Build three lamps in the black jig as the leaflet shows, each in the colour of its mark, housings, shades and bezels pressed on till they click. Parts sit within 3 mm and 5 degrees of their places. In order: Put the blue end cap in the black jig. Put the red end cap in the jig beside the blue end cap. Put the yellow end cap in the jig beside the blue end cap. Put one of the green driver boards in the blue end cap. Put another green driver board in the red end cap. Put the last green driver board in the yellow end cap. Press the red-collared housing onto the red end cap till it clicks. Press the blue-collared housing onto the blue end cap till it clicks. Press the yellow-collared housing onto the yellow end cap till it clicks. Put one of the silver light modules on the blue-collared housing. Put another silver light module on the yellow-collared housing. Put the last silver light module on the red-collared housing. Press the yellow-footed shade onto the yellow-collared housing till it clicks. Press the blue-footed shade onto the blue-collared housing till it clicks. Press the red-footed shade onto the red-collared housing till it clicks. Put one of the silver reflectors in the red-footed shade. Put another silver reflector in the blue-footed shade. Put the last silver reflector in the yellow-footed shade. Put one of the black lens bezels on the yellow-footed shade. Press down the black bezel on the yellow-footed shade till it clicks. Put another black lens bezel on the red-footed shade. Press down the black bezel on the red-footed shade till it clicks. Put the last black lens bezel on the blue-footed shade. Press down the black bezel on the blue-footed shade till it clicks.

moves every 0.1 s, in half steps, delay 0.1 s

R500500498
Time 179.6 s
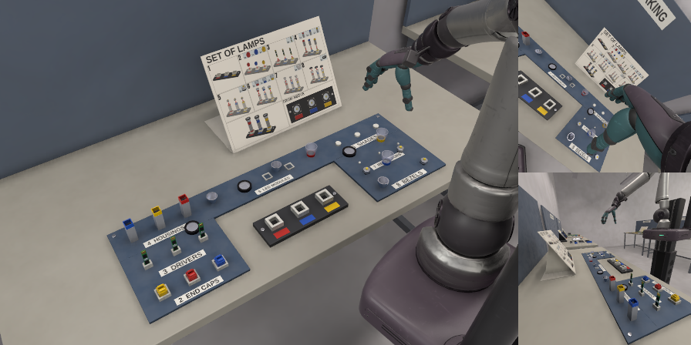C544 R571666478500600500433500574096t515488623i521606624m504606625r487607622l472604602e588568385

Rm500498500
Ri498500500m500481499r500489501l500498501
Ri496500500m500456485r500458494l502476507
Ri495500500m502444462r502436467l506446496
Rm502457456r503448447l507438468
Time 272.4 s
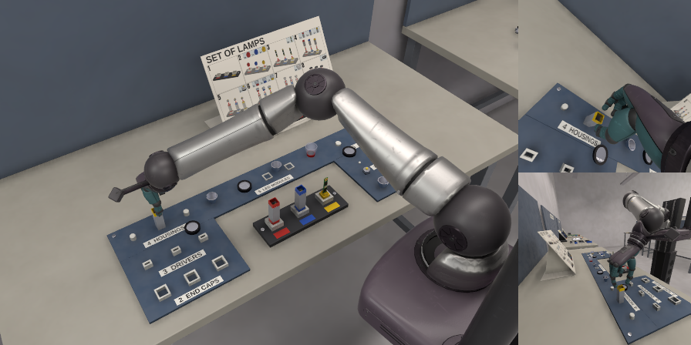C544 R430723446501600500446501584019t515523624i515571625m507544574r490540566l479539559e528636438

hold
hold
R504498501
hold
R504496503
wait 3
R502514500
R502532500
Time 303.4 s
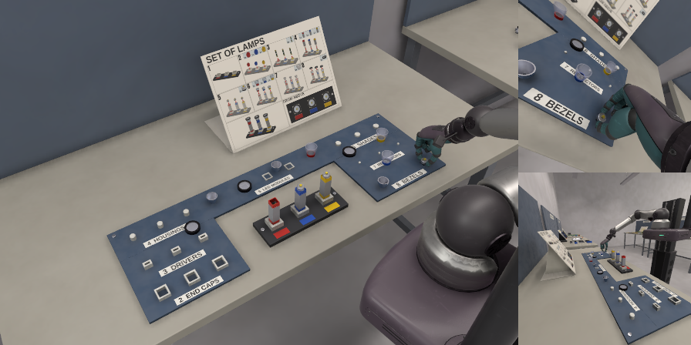C544 R613739501500600500448500585008t515530625i516561626m506543574r490541566l478540559e663643410

Rt501511496i502488495m500500497r500500497l501500497
Rt501512497i502489496
Rt501513496i502489496m500500497r500500497
R496490497m500500497r500500497l501500498
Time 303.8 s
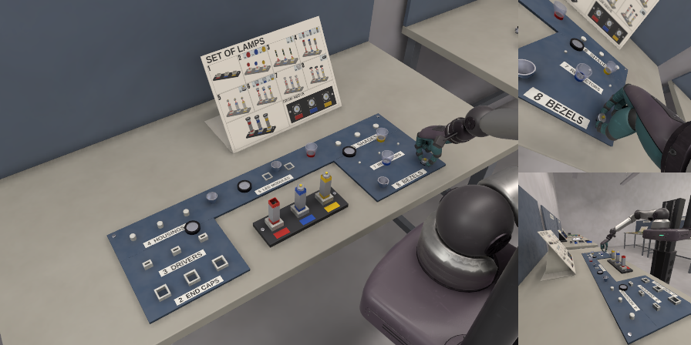C544 R613740501500600500448500585007t515530624i516560625m506544572r490540563l479540557e663643410

R492474497m500500497l501501498e493470503
R480454488t502512497m500500497r500500497l500501498e485438506
R455434476
R429424464m500500497r500501497l500500498
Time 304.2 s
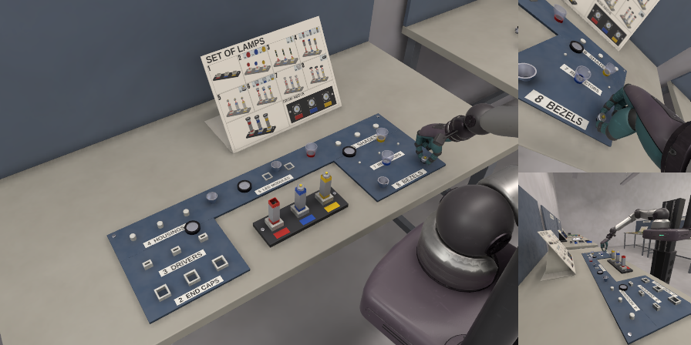C544 R612737500500600500448500585006t515531624i516560625m507544568r490540560l479540555e663639410

R407424452
R397432448500502500500m500500497r500501498l500501498
R401446449e390354536
R407458452e356354544
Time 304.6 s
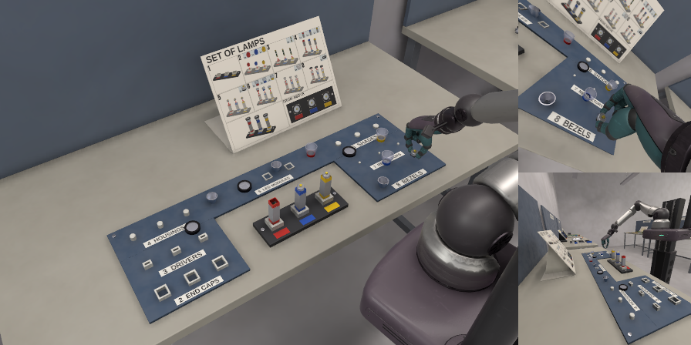C544 R600725494500600501448500585006t515531624i516560625m507544565r490541558l479541553e654619414

R409466450498500502500m500501498r500501499l500501499e313354549
R407466450e288364543
R401462449500502500500e295388524
R393460447e315414503
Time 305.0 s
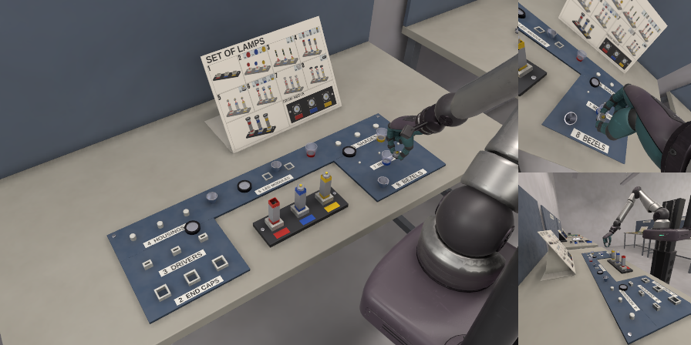C544 R585719487500600500448500585007t515531624i516560625m507545563r490542557l478542551e627595421

R386462442
R381464439500504500500
R377468436
R373472434
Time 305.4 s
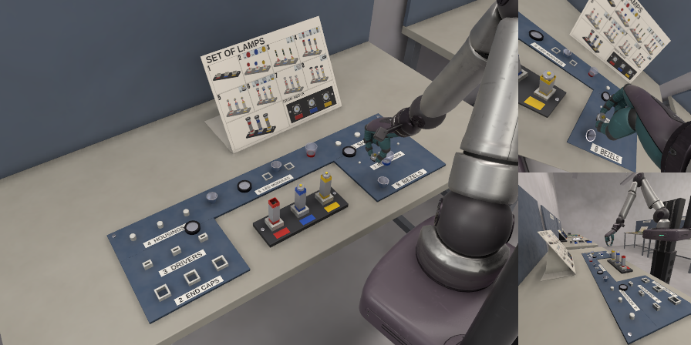C544 R568714478500600500449500586007t515531624i516560625m507545563r490542556l478542551e599582421

R372476431500502498500
R372478431
R372480431
R372484431500502500500
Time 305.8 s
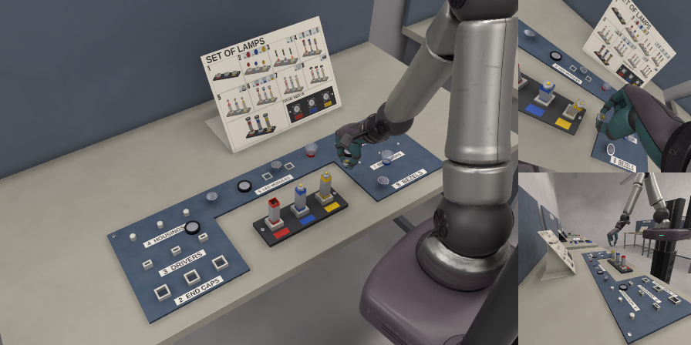C544 R548710468501600500450500587007t515531624i516560625m507545563r490542556l478542551e578577414

R370488431
R370494431
R370500431
R373512434500502500500
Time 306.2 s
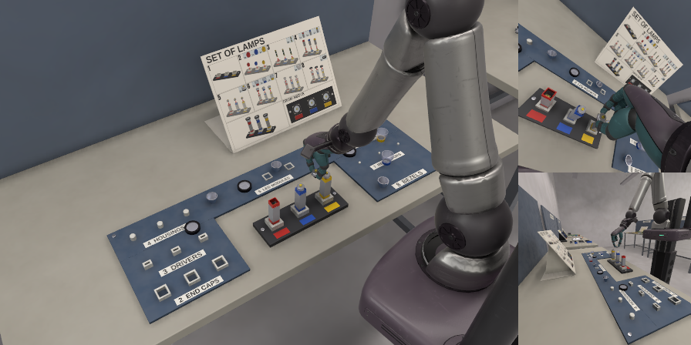C544 R527708458501600500451500587007t515531624i516560625m507545563r490542556l478542551e560576402

R379522437
R405534449
R433540462
R465532480
